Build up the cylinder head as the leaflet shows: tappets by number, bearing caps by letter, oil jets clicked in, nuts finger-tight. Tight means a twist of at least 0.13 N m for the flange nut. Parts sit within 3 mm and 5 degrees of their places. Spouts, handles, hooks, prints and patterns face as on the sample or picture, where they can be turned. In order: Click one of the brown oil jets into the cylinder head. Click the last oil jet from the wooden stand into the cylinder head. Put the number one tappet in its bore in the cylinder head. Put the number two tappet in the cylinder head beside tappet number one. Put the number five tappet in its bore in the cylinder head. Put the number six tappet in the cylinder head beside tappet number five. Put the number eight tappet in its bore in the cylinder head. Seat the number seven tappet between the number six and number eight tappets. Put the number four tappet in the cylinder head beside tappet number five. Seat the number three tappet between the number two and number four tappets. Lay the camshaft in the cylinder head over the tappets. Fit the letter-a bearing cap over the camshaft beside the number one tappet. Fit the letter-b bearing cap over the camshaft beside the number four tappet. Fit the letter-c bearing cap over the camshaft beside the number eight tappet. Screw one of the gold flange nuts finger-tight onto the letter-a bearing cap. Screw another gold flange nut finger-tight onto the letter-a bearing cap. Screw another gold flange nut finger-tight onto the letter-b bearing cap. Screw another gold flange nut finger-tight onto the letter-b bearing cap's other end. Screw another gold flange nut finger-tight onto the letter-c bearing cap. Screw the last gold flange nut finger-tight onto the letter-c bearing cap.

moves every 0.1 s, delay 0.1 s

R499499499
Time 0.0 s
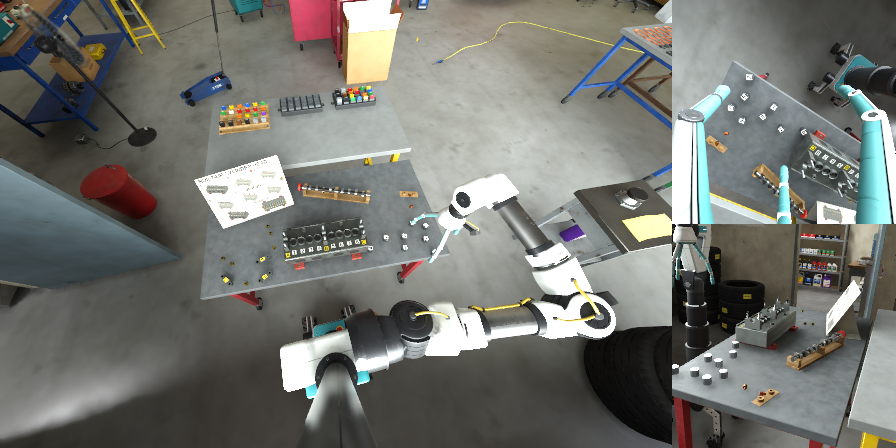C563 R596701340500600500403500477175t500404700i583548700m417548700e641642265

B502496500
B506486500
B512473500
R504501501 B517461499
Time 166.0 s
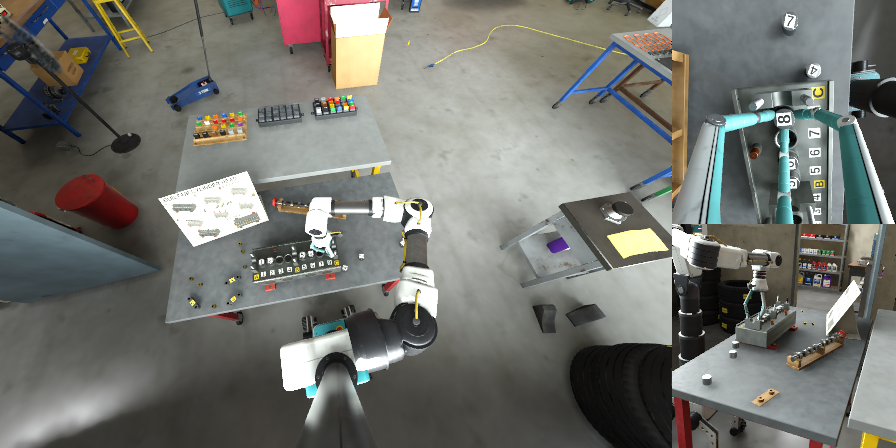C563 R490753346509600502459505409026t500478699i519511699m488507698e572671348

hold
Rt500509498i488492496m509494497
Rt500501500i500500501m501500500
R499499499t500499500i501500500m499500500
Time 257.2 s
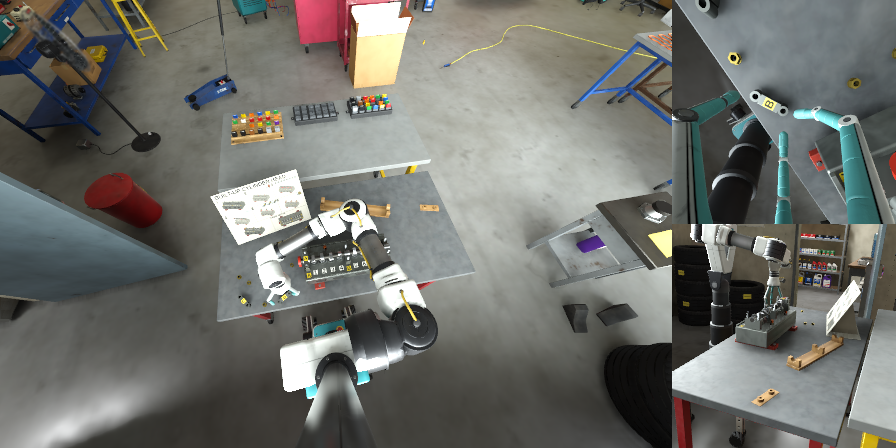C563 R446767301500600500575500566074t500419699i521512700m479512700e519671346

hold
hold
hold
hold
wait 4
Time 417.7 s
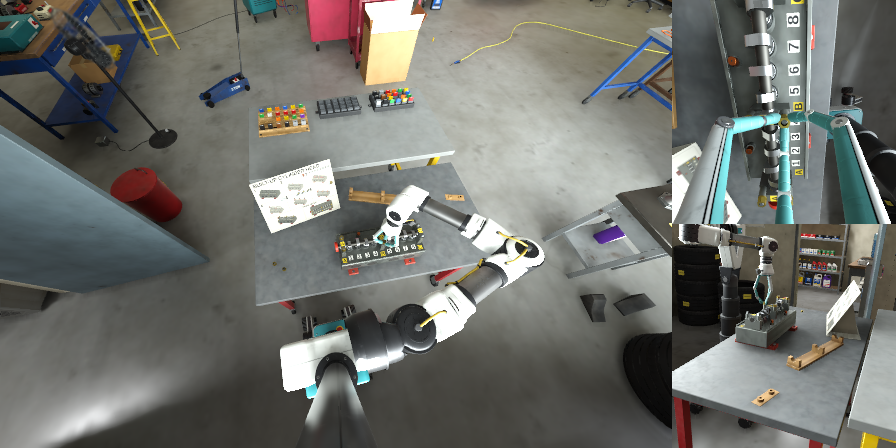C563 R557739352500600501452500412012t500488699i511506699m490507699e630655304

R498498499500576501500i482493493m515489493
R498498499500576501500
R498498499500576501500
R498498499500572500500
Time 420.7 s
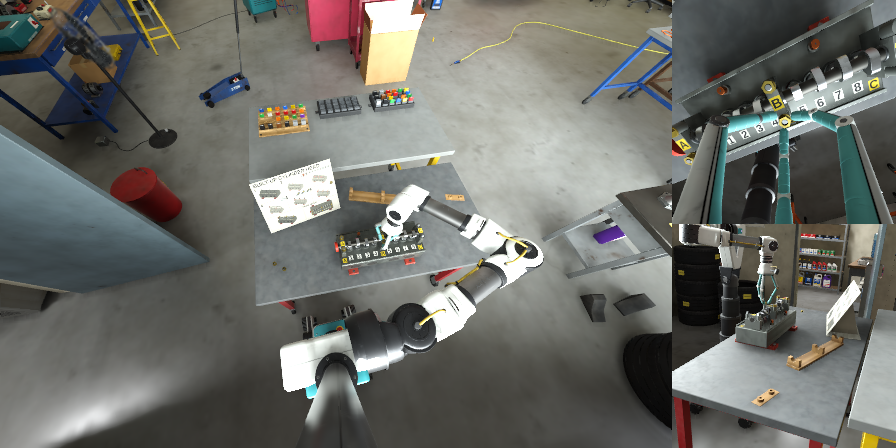C563 R557738352500600500579500439024t500481699i516509699m484509700e630656304

R499498499500425500500
R499499499501424500500e502497497
R499499499501424500500
R499498499501425500500
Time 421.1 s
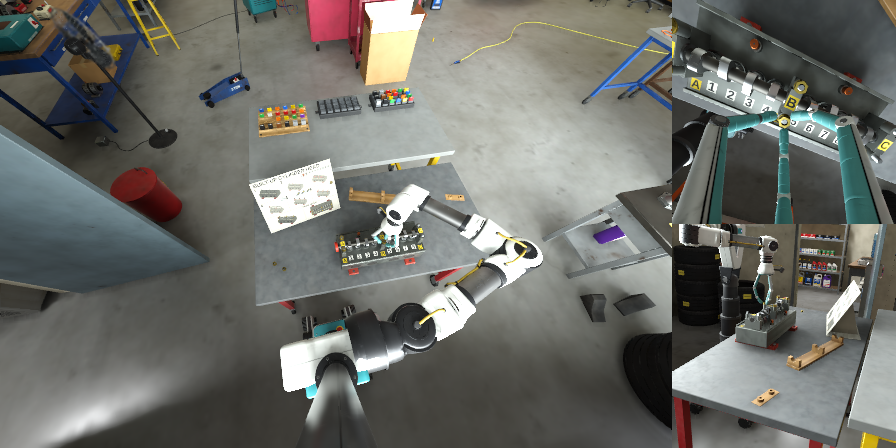C563 R557738352500600500598500519024t500481699i516509699m484509700e630656304

R499498498500425500500
R499498498500425499500
R499498499500425499500
R499498499500429500500
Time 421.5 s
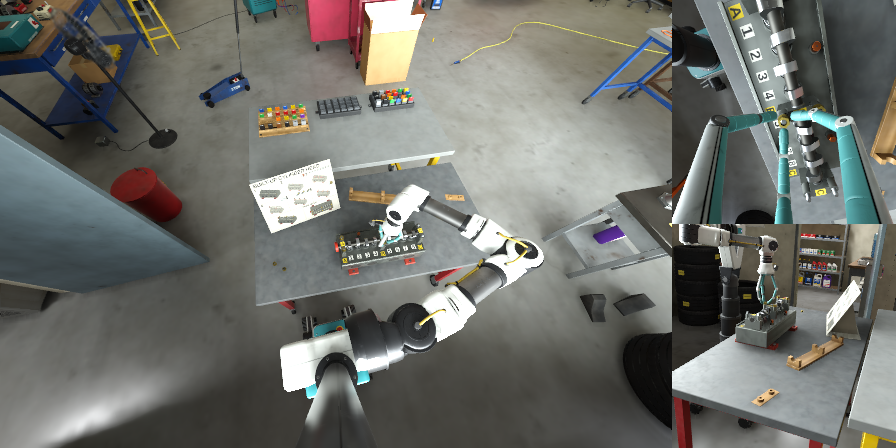C563 R557738352500600500550500587024t500481699i516509699m484509700e630656303

R499499499500448500500
hold
hold
hold
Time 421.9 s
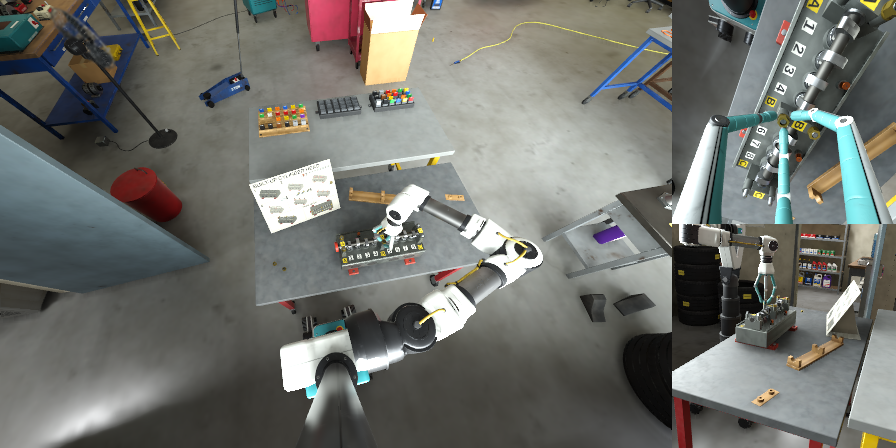C563 R557738352500600500487500599024t500481699i516510699m484509700e630656303

hold
hold
R499498499500498500500t500505500i497498500m505497500
R499498499500497500500
Rt500505500
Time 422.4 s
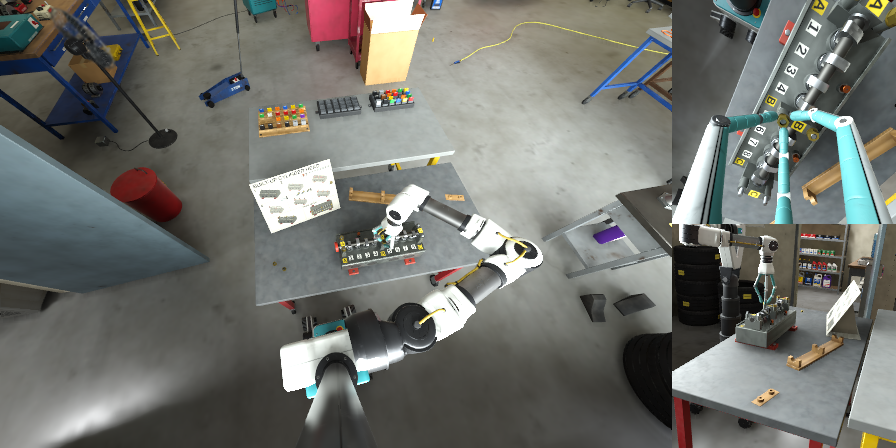C563 R557738352500600500484500599020t500484699i515509699m487508700e630656303

R499499498500500500500t500501500i497498501m501500500
R499499498500502500500i497498501
R499499498500505500500i496498500
R499499499500511500500i495497500
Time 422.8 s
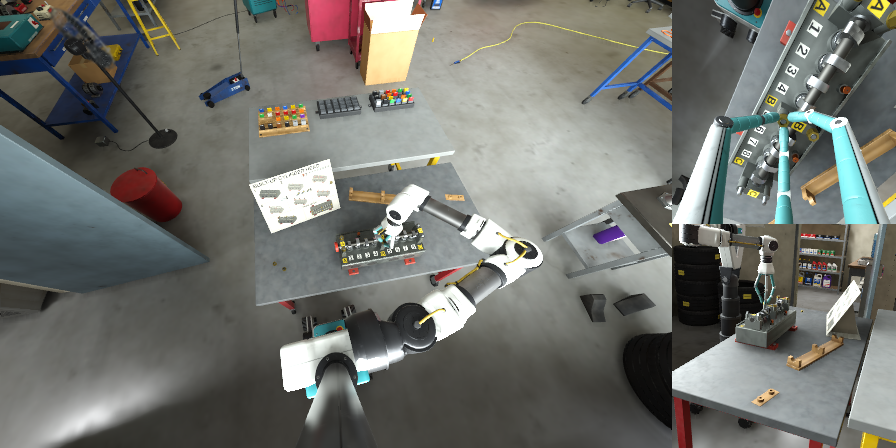C563 R557738352500600500484500599016t500485700i511507700m487508700e630656303

R500499499500519500500t500503499i496497498m505497498
R500499499500537500500t500509497i489494495m512492495e502497497
R500499498500554500500t500514495i483491492m518489492
R499499498500567500500i482492492m516489493
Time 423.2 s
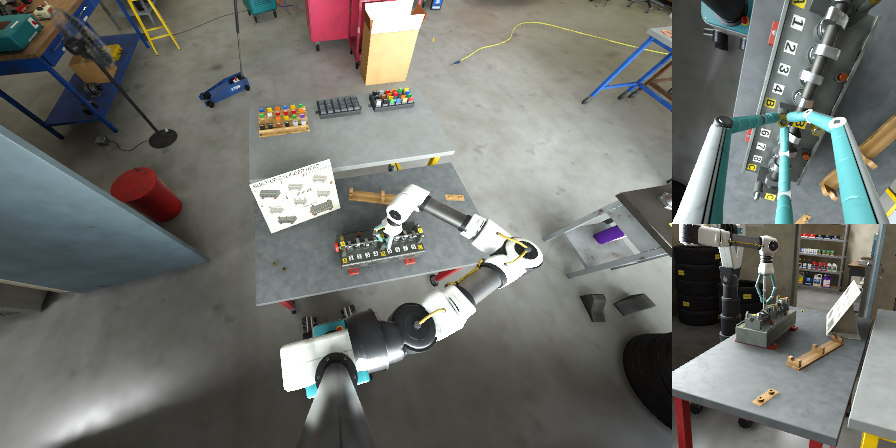C563 R557738352500600500511500599013t500487699i511505700m489507699e630656303

R499499498500572500500i482492493
R499498498500574500500m515488494
R499498498500574500500
R499499498500574500500e502497498
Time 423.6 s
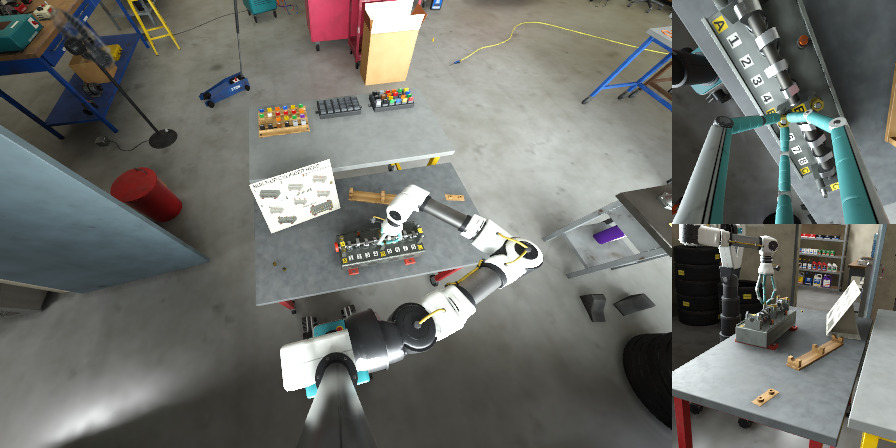C563 R557738352500600500580500561012t500487699i510505699m490508699e630656303

R499499498500574500500t500513495i480491491m517487492
R499499498500574500500t500514495i479491491m517486492
R499499498500575500500
R499499498500575500500
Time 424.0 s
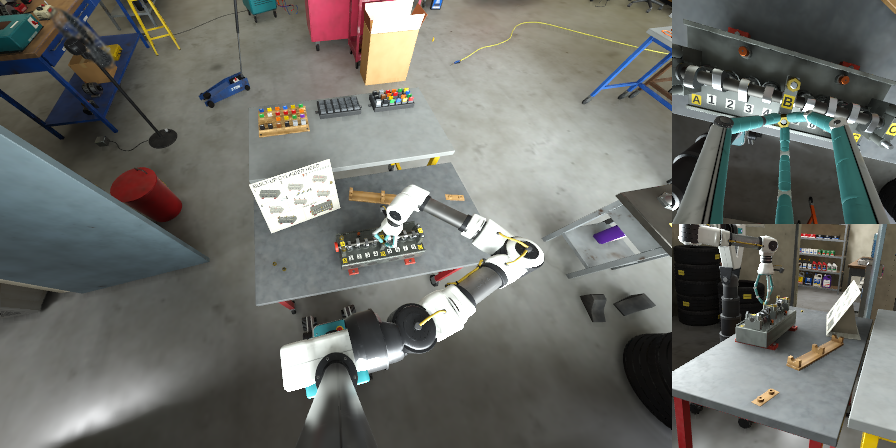C563 R557738352500600500598500481012t500488698i510505699m490507699e630655303

R498499498500575500500
R498499498500574500500
R498499498500574500500
R498499499500574500500
